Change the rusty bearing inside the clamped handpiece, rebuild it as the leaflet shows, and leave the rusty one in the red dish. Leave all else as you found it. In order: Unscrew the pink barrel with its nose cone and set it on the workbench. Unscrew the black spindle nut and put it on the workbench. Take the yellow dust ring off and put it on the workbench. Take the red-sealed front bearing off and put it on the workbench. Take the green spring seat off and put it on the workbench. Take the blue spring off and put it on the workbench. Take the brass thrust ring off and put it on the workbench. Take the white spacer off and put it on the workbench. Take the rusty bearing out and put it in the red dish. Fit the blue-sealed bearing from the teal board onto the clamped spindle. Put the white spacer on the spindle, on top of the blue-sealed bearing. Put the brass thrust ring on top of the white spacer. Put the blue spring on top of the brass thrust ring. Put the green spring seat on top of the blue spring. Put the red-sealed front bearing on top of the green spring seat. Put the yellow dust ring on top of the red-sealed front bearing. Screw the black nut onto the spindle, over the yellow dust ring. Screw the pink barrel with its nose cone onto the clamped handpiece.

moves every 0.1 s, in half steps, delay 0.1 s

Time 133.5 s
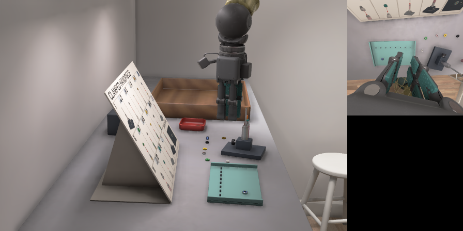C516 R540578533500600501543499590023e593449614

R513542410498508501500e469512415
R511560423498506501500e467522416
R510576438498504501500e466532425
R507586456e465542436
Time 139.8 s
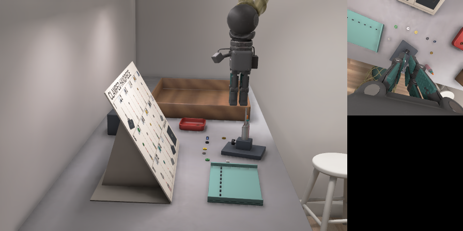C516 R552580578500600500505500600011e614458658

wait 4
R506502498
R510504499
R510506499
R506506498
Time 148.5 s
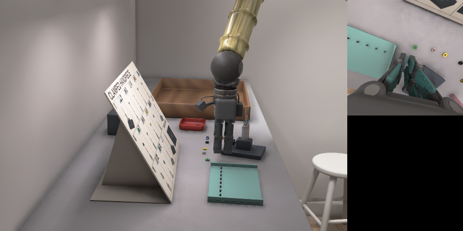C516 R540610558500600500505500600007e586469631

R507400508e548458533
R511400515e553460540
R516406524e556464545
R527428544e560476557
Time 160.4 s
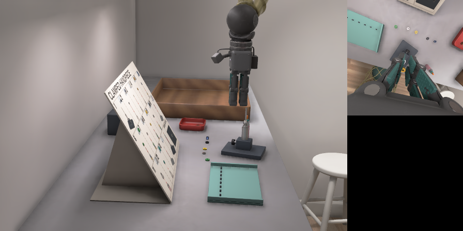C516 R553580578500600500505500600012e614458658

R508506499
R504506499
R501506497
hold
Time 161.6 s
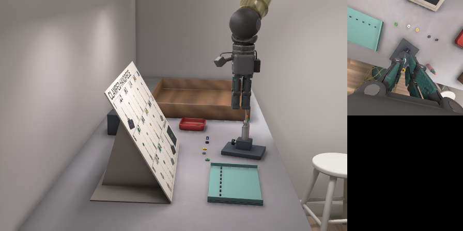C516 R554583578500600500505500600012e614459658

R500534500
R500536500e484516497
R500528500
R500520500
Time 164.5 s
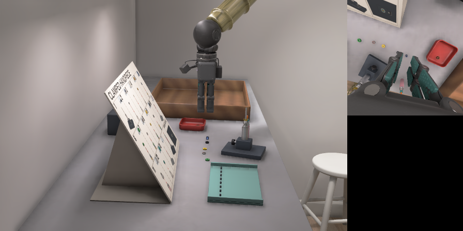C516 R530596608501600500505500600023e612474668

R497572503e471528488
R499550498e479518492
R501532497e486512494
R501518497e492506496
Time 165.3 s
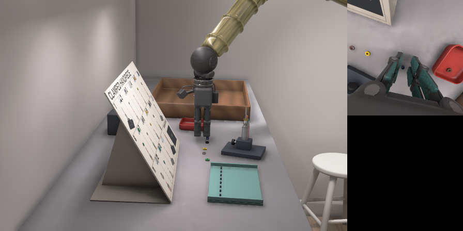C516 R529614610500600500505500600023e604482666

R502518499
R502518499
R502510499
R502506499
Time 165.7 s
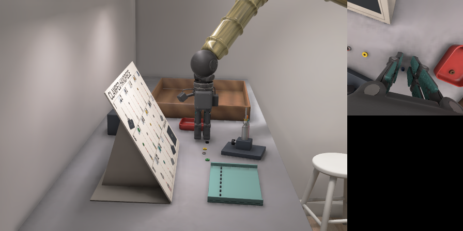C516 R529617610500600500505500600023e603483665

R502504499
hold
R501500497500500500487
hold
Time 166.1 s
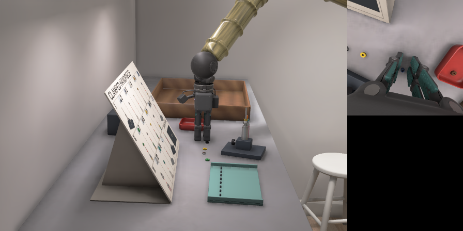C516 R529618610500600500505500600023e603483665

hold
hold
hold
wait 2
R500500500500500500503
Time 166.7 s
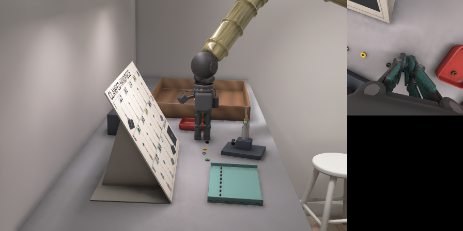C516 R529618610500600500505500600009e603483665

R500500500500500500503
R502498499500500500503
R501500497500500500495
hold
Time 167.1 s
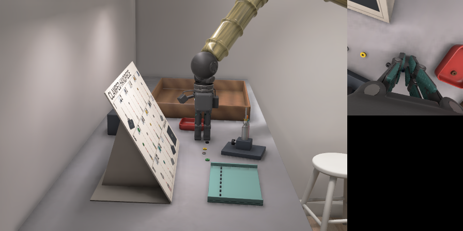C516 R530618610500600500505500600013e603483665

hold
hold
R500498500
R500498500500500500497
hold
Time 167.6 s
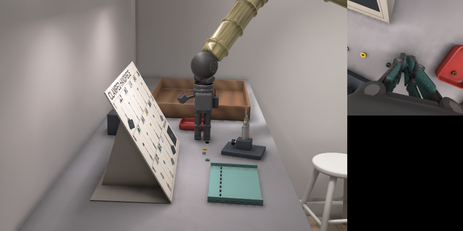C516 R529618610500600500505500600008e603483665

hold
R502482499e508496506
R501460497e518486509
R503434495e527474512
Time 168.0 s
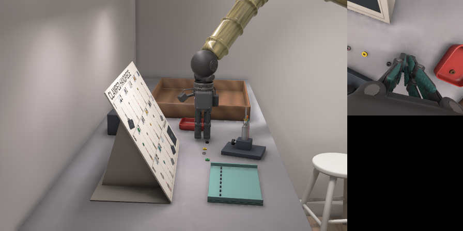C516 R530616610500600500505500600008e604483665

R504416492e533466513
R508406487e537462511
R515404481e536460507
R520406471e532458502
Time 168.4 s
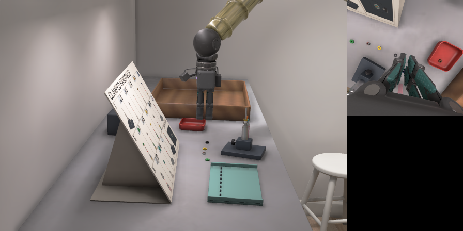C516 R531598608500600500505500600008e611476668

R528414457e529458497
R541430443e520462490
R550448432e510462480
R552468425e502462474
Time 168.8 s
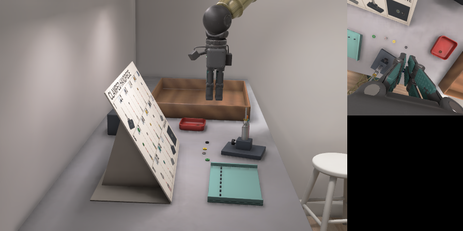C516 R538581598500600500505500600008e617467668

R553486422e492468469
R549498430e488474468
R540504441e487482473
R527510460e487492479
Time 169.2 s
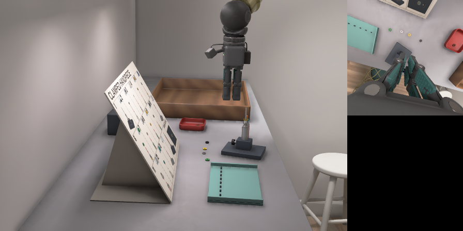C516 R549578582500600500505500600008e617459662

R516514476e488498487
R509512489e492502494
Re498502501
hold
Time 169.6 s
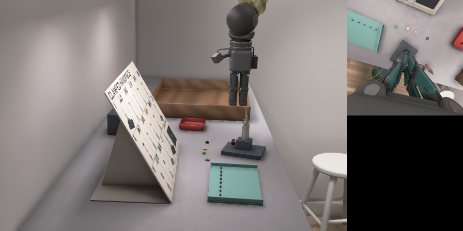C516 R552580578500600500505500600008e614458658

hold
hold
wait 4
R506502498
R512504498
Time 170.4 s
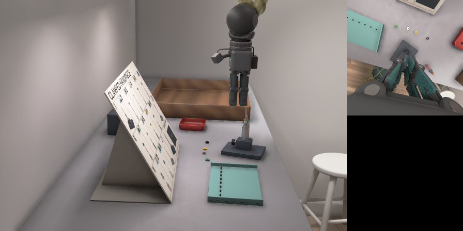C516 R552580578500600500505500600008e614458658

R513506500
R506506500
R502506499
R502506499
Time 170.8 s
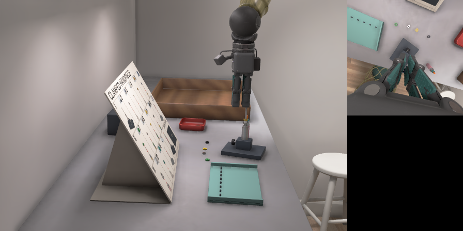C516 R554582578500600500505500600008e614458658

hold
hold
R499502498
hold
hold
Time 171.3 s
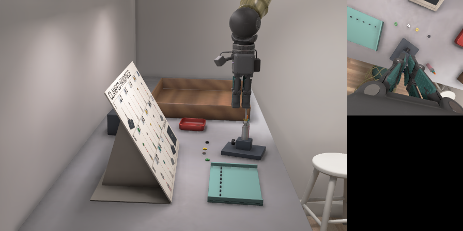C516 R554582578501600500505500600008e614458658

R500502500501500502500
hold
hold
R498498501
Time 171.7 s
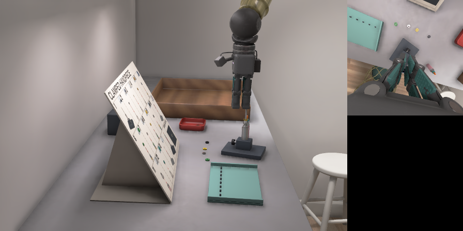C516 R554583578500600500505500600008e614458658

hold
hold
R500500500
hold
R500502500
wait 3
R500510500e494508502
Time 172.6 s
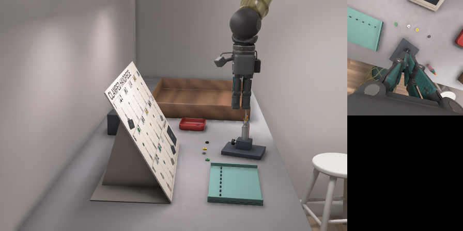C516 R554583578500600500505500600008e614458658

R500522500e487512498
R500530500e483510493
R500532500e482510491
R500526500e487508492
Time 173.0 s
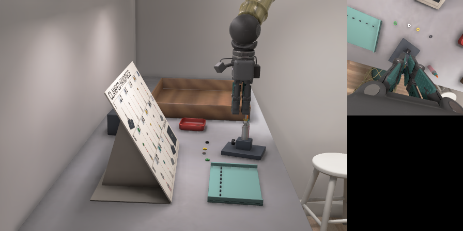C516 R554588578500600500505500600008e612460658

R500516500e492506494
R500508500e495504497
hold
hold
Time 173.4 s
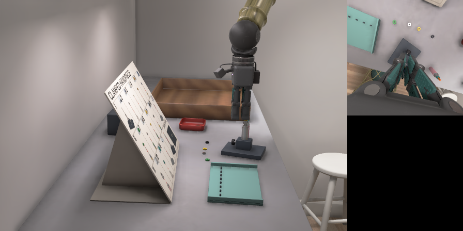C516 R554591578500600500505500600008e610461657

hold
R500500500500498500515
hold
hold
hold
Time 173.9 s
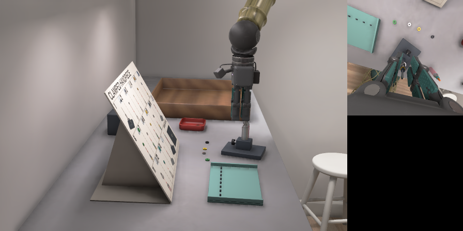C516 R554591578500600500504500600023e610461657

R501494497
R499486498
R500476500
R502466499
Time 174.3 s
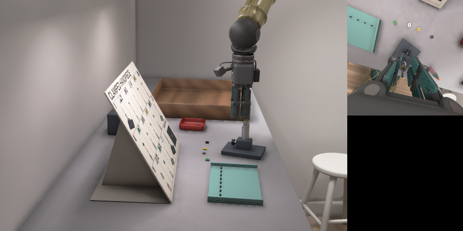C516 R554589578500600500504500600023e610461657

R501460497e519488507
R501460497e517492507
R487464492502504499500e505490496
R462472480502508499500
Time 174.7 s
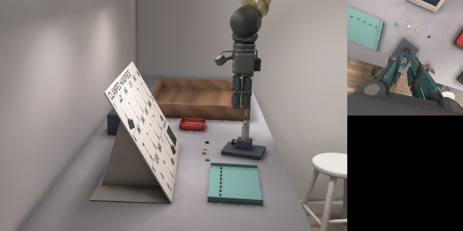C516 R554581578500600500504500600023e614458659

R437484467500516500500
R422496460500526500500e453494444
R421514462500532500500e442506437
R426536465500536500500e440512435
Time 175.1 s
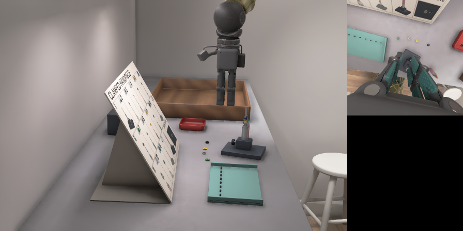C516 R540578571500600500520499598023e608456649

R438560471499534503500e441522439
R453580479499526503500e444532449
R470590486499516503500e447538458
R482592491e454542466
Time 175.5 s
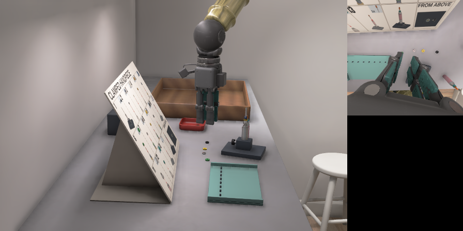C516 R528593565501600500541499591023e594461636

R490584495501502502500e462540474
R496572499e469536482
R500554500
R502538499
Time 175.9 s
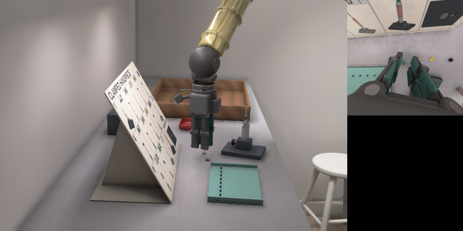C516 R525610564501600501543499591023e585470630

R502522499
R502510499
hold
R500500500
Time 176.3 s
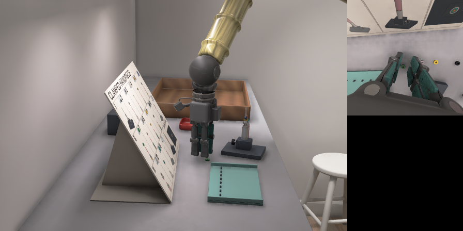C516 R526614564500600500542499591023e583472628

hold
hold
hold
R500510500
R499518498
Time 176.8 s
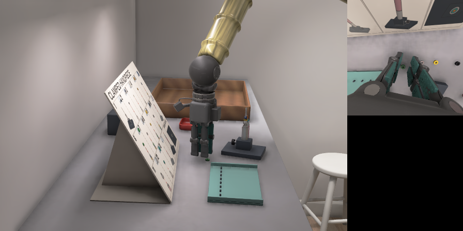C516 R526614564500600500542500591023e583472628

R499518498
R500514500
R500508500
R500504500
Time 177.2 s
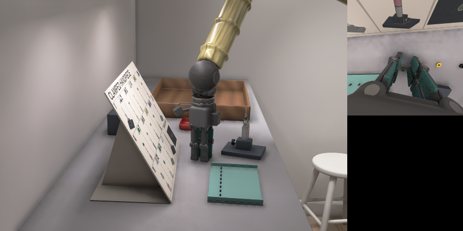C516 R525618564500600500542499591023e581474626

R500502500500500500491
hold
hold
hold
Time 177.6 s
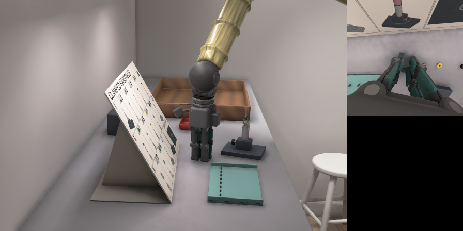C516 R525618564500600500542500591014e581474626

R500502500500500500495
hold
hold
hold
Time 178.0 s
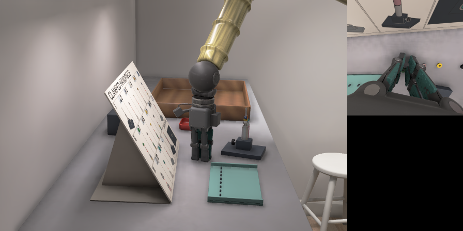C516 R525618564500600500542500591012e581475627

R500502500500500500507
hold
hold
R499502498
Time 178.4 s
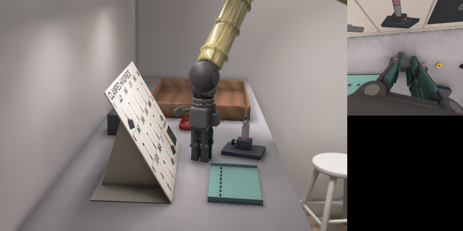C516 R525618565500600500542500591019e581475627

R499502496500488500500e499508504
R498500492500468500500
R499500492500452500500e499518515
R501498489500448500500e499516517
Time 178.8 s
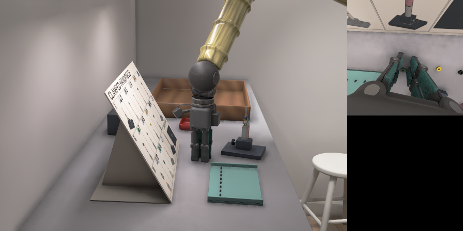C516 R525618564500600500527500596019e581476628

R502498493500460500500e497514511
R501502496
R499504498500496500495
hold
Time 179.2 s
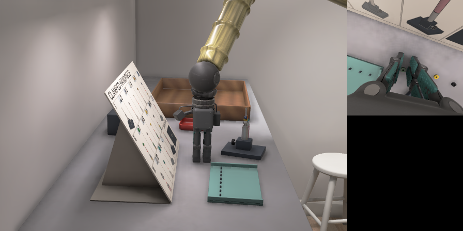C516 R525618562500600500504500600019e581478630

hold
hold
R500502500502500499496
hold
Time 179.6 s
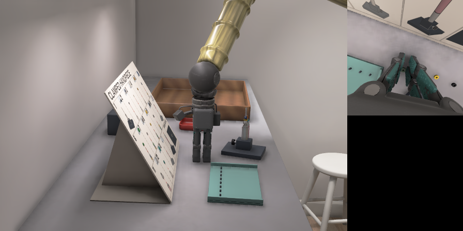C516 R525618562500600500504500600014e581479630

R500502500500500500497
hold
hold
hold
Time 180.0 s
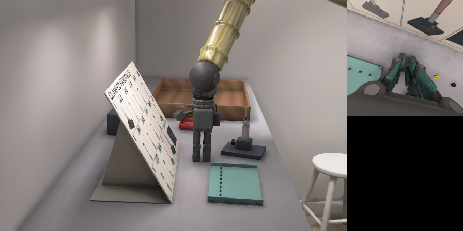C516 R525618562500600500504500600012e581479630

R500484500
R500466500
R502440499e522472516
R506424500e531466524
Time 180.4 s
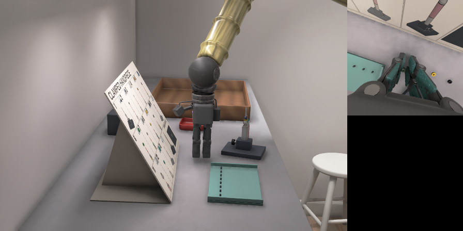C516 R525614563500600500504500600012e582476631

R507412502e538458526
R512408505e540456527
R518408509e543456530
R528412514e549458535
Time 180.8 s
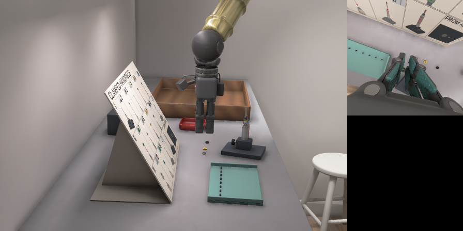C516 R527594563500600500504500600012e590468636

R541422523e555462541
R556436531e560468550
R567460538e559478555
R572484542e555488554
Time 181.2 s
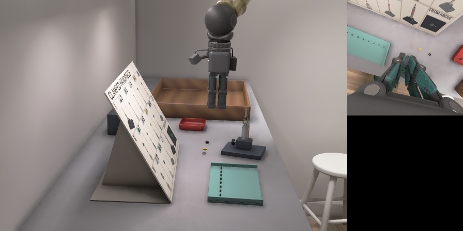C516 R537578569499600500504500600012e602459646

R567500538e546496546
R553504529e535500537
R538510520
R523516512
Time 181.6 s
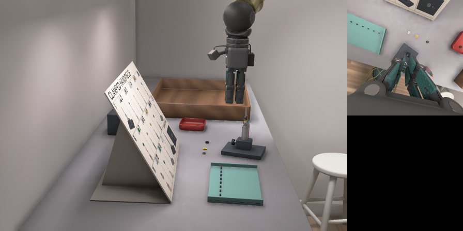C516 R549578576499600500504500600012e613458657

R510512505
hold
hold
hold
hold
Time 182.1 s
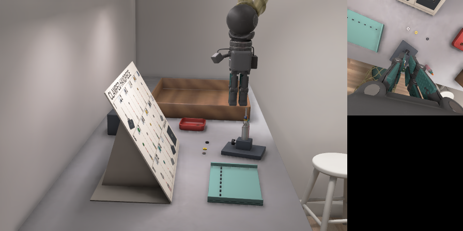C516 R552580578500600500504500600012e614458658

hold
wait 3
R508502499500502500500
R515504500
R512506498
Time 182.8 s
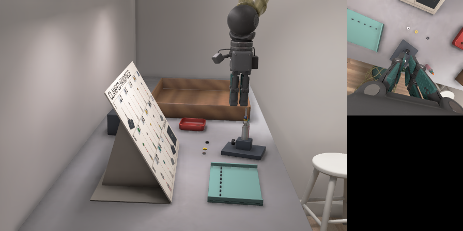C516 R553581578500600500505500600012e614458658

R506508498
R504508499
R502506499
hold
